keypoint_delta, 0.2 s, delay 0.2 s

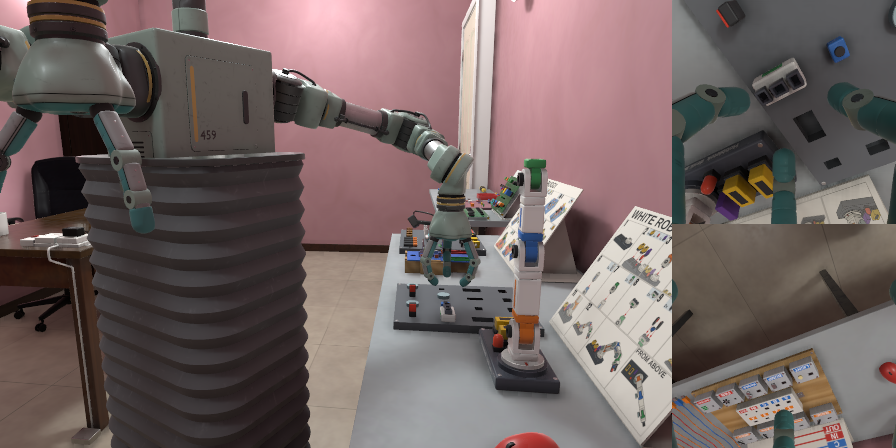R -232 64 428, 0 100 0, 90 0 44, 142, tips 0 -82 147, 71 41 147, -71 41 147. L 241 303 965, 0 100 0, 16 0 99, 57, tips 0 41 146, 30 -17 146, -30 -17 146. Base. Camera 413, 0 18 98, 100 2 0

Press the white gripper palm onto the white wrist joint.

R500500500 L499537500501500505500500497t500499499i500500500m500500500 B500500500
